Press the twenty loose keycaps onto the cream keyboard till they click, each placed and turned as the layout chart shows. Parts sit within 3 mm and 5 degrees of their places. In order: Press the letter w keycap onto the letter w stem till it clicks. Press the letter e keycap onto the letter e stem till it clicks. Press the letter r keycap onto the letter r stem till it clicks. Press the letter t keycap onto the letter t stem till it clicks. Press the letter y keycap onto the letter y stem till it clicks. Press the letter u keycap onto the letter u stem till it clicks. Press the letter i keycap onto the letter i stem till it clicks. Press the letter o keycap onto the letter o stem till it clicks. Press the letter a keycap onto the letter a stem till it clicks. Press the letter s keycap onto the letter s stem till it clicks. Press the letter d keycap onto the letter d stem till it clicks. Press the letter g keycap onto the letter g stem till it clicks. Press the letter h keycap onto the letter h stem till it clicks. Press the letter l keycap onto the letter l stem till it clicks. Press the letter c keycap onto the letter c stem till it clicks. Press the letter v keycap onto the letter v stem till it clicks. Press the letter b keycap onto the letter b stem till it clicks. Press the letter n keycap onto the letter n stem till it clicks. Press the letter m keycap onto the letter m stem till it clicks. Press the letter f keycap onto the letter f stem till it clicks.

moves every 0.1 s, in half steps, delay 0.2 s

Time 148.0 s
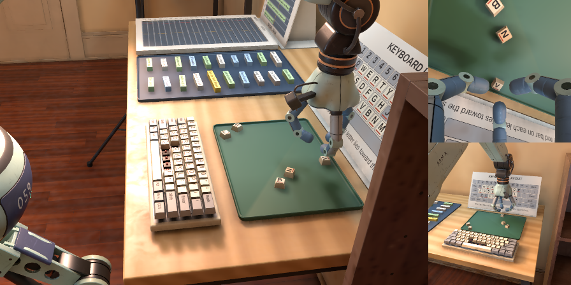C533 R550611414498600500491500600029t500477633i519511632m480511633e476504408

hold
hold
R500512500t500506500i496498500m504498500
R500522500500502500500
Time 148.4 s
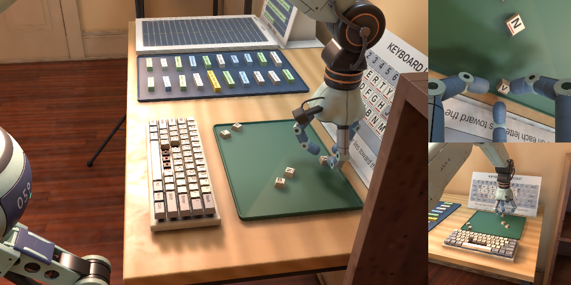C533 R553616414499600500491500600029t500477633i519511632m480511633e478508408

R500516500t500506500i496498500m504498500
Rt500504500i496497500m504497500
Rt500499500i500499500m501499500
Rt500501498i497498498m504498498
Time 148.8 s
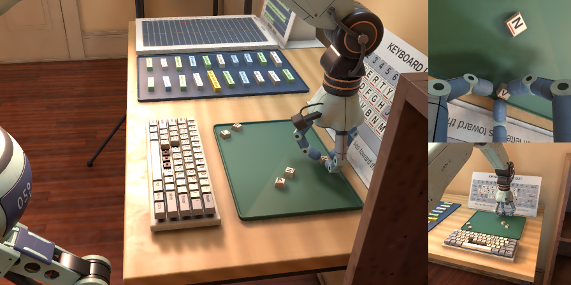C533 R553619414499600500492500600020t500483633i516509632m484509633e479510408

Rt500502500i498499500m503499500
Rt500502499i497499499m503499499
Rt500502499i496499498m504498498
R500502500
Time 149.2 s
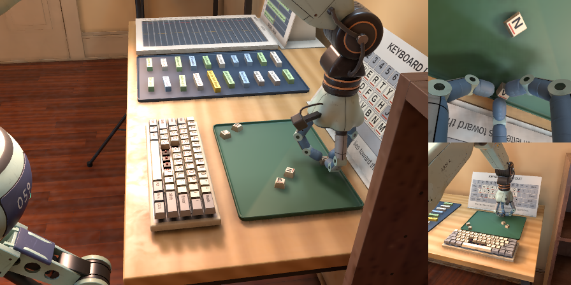C533 R552619414499600500492500600016t500484632i514508632m486508632e479510408

hold
hold
R500496500
R500486500
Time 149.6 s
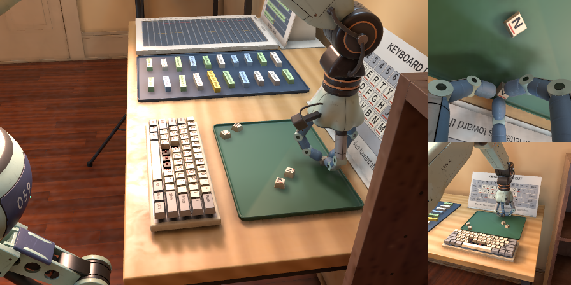C533 R552619414499600500492500600014t500486631i514507632m486507632e479510408

R496466501500506500500
R486450501500516500500
R463448501500540500500
R443454502500568500500
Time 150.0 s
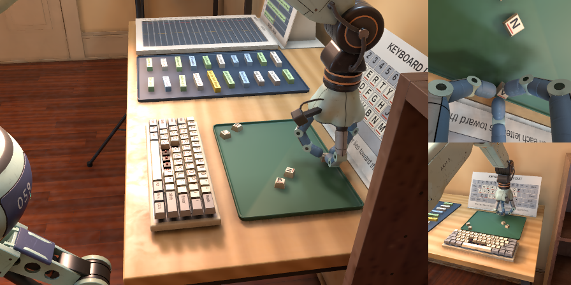C533 R552615414499600500494500600014t500486631i514507632m486506632e478507408

R424464504500588500500
R413474506501602502500
R410486505501608502500
R410496505500608503500
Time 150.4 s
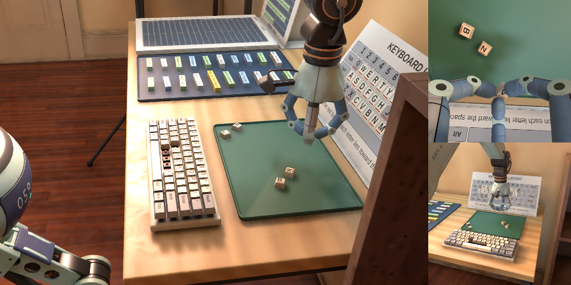C533 R541605414500600500538500592014t500486631i514507632m486506632e468493408

R408500504500610503500
R408500504501610502500
R408500504501610502500
R408500504501610502500
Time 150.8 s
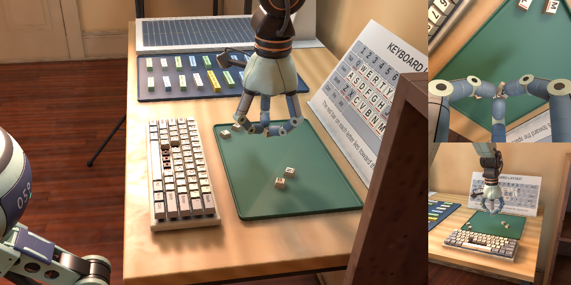C533 R521603416500600500594501535014t500486631i514507632m486506632e457481408

R410500505501608502500
R410500505501608502500
R411502504500608503500
R413508503500606503500
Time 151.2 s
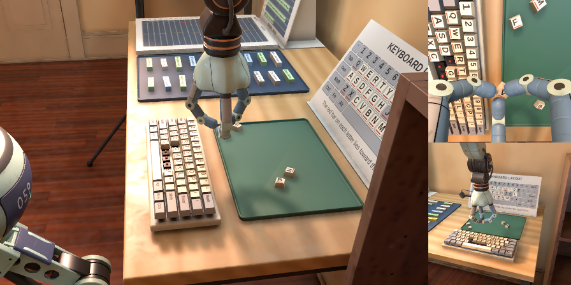C533 R501603417500600500589500455014t500486631i514507632m486506632e446473408

R424518504500592500500
R441526503500572500500
R466530502501542502500
R486530501501518502500
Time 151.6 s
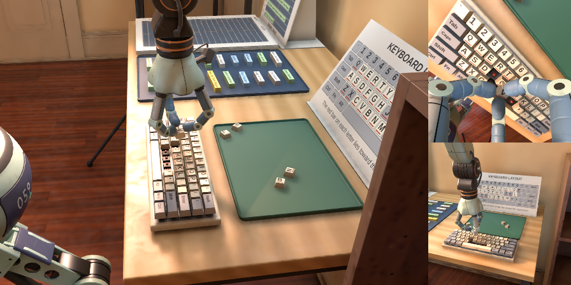C533 R482605418500600500534500406014t500486631i514507632m486506632e437468408

R497526500500506500500
R500520500
R500510500
hold
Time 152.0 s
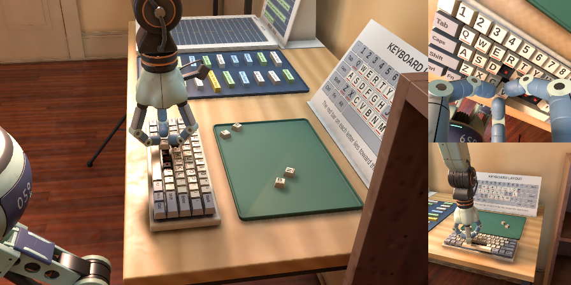C533 R477610418499600500514500401014t500486631i514507632m486506632e440470409

R500500500t500501500i497499499
hold
Rt500498501i503501502m498501502
Rt500496501i505502502m497502502
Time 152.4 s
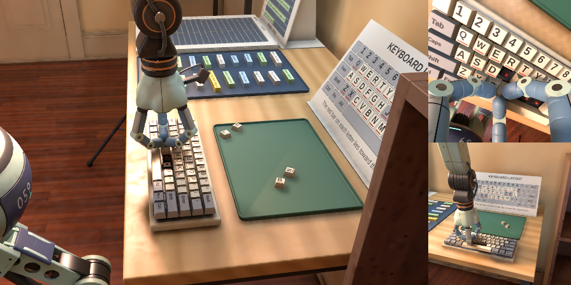C533 R477612418500600500514500401009t500487631i511507630m489506631e442470409

Rt500494501i506503502m494504502
Rt500494501i506504501m493504501
hold
R500496500
R500492500
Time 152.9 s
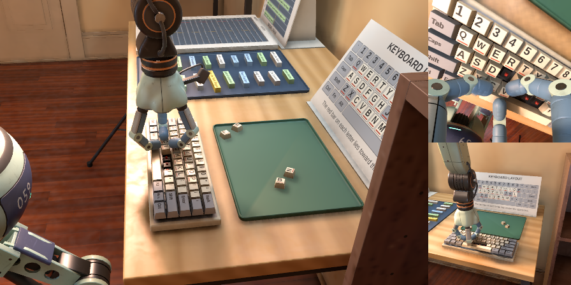C533 R477612418500600500514500401021t500481632i516509632m485509633e442470409

hold
hold
hold
R500500497t500506500i496497500m505497500
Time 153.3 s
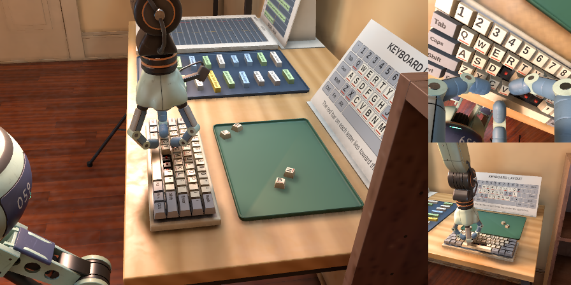C533 R478611418500600500514500401026t500479633i518511633m481511633e441470409

R501500494
R502500493t500505500i496497500m505497500
R502500493t500504500i496498500m505497500
R502500493t500504500i496498500m505497500
R501500494t500504500i496498500m505497500
